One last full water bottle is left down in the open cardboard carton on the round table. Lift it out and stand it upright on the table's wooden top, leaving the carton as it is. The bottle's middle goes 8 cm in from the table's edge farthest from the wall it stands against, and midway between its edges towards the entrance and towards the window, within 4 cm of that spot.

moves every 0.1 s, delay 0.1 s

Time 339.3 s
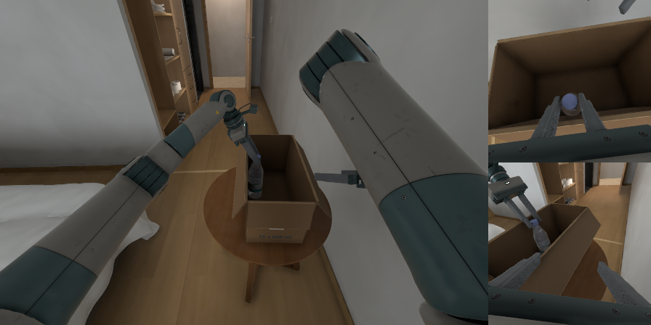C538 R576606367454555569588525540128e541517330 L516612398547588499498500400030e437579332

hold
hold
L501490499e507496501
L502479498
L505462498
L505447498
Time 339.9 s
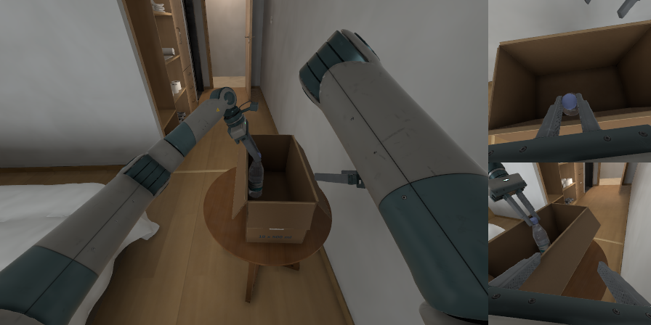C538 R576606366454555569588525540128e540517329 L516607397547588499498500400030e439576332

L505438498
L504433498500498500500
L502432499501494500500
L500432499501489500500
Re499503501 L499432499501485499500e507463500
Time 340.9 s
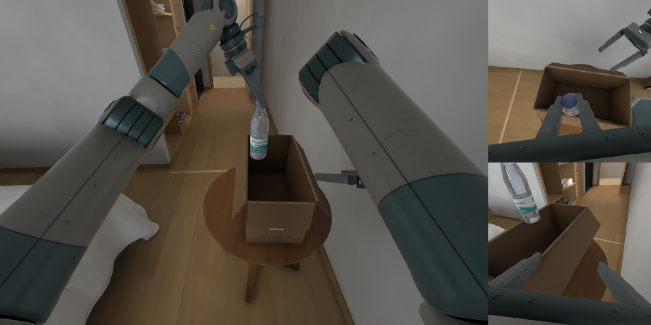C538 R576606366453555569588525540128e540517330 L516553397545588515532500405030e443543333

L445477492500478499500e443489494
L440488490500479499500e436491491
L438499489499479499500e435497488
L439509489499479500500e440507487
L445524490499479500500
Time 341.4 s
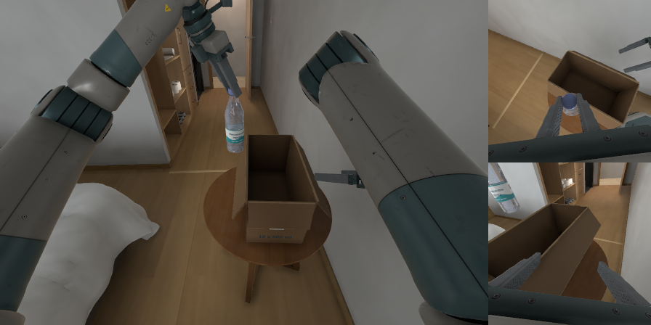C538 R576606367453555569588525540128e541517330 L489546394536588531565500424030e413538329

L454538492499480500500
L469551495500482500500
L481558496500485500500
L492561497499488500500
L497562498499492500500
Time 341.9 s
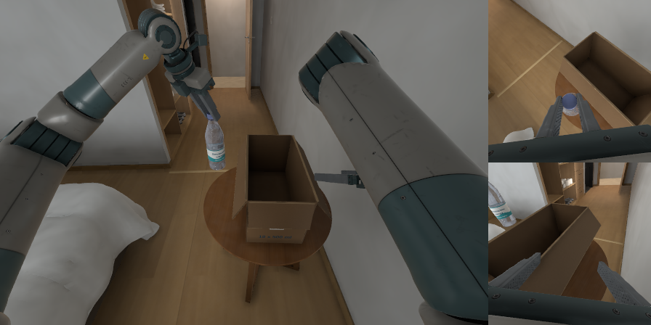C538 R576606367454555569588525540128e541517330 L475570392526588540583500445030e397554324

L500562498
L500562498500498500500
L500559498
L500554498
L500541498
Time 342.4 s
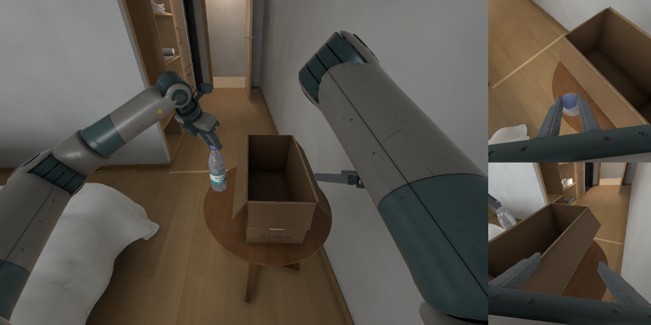C538 R576606367454555569588525540128e541517330 L475598392525588540586500448030e393572321

L500528498
L500513499
L500504499
hold
hold
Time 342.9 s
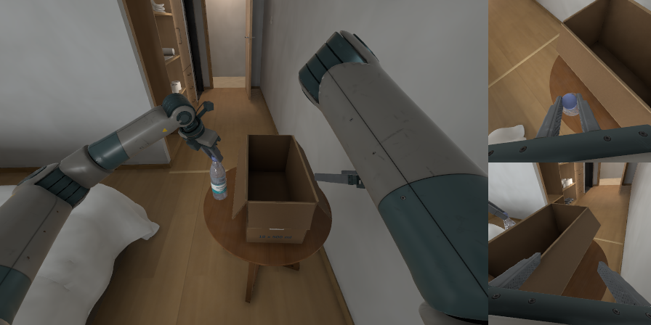C538 R576606367454555569588525540128e541517330 L475607392525588540585500448030e392577320

hold
hold
hold
L501496499
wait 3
L500503498
L500510498
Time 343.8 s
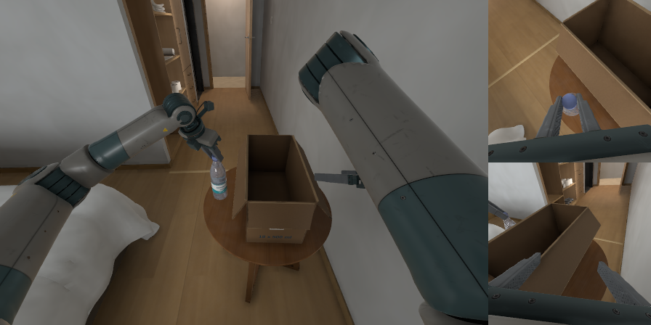C538 R576606367454555569588525540128e541517330 L475607392525588540585500448030e393577320

L500515498
L500515499
L500511498
L500508498
hold
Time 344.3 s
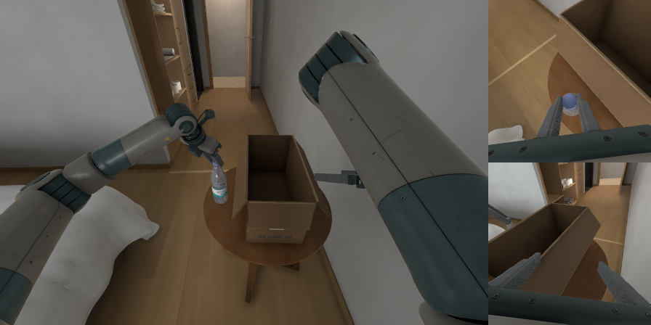C538 R576606367454555569588525540128e541517330 L475613392525588540585500448030e392580319

hold
hold
L501499499500500500528
hold
hold
hold
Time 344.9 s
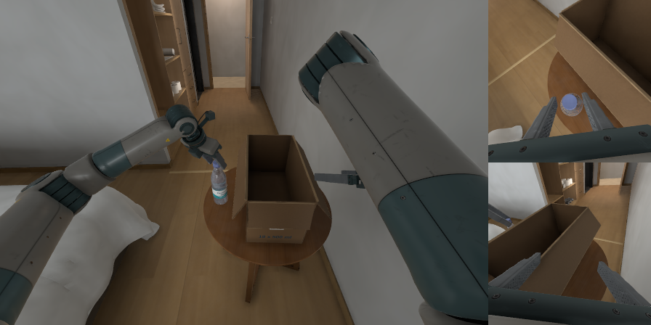C538 R576606367454555569588525540128e541518330 L475614392525588540585500448058e392581319

L499499499500500500511
L498492496
L496483492500500500525
L492470486
L489460481500500500524
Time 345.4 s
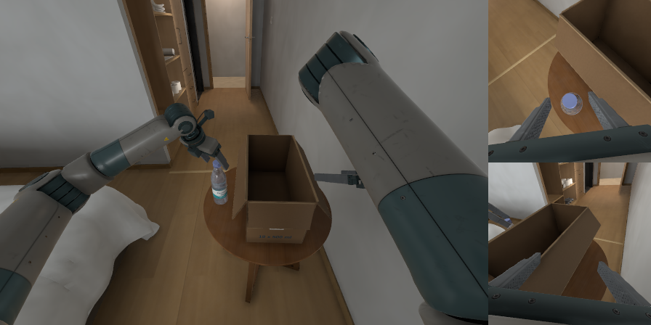C538 R576606367454555569588525540128e541518330 L474611390525588540586500448094e390578319

L487454478
L488454479500500500509
L490463482
L493473487
L497486493
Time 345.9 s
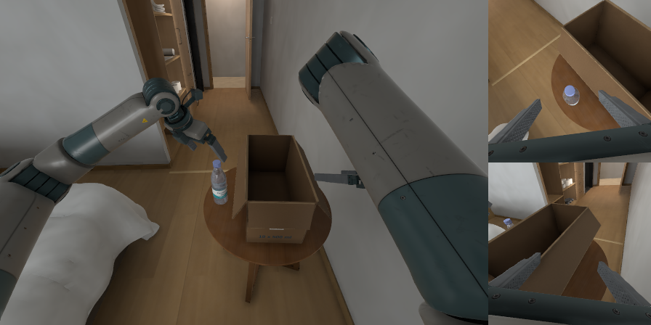C538 R576606367454555569588525540128e541518330 L469592382525588541586500448128e385569317

L499493497
hold
hold
hold
hold
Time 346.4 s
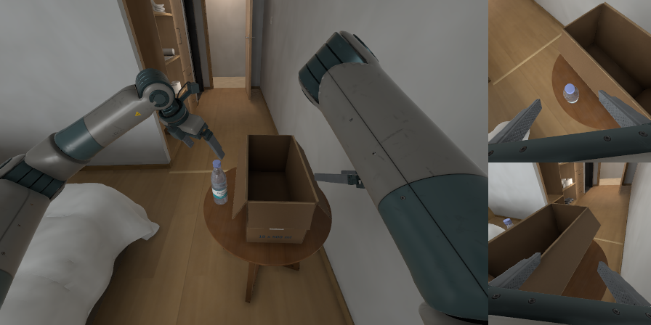C538 R576606367454555569588525540128e541518330 L468590381525588540586500448128e385568317

hold
hold
hold
hold
hold
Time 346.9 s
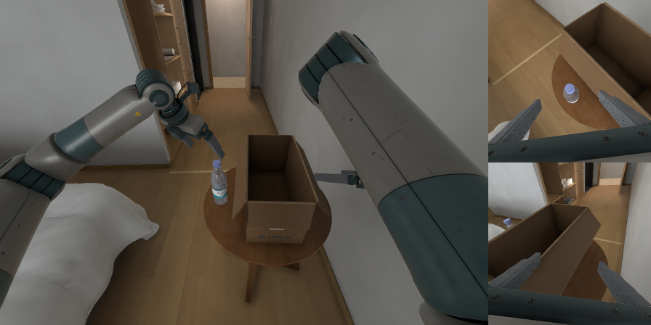C538 R576606367454555569588525540128e541518330 L468590381525588540586500448128e385568317

done
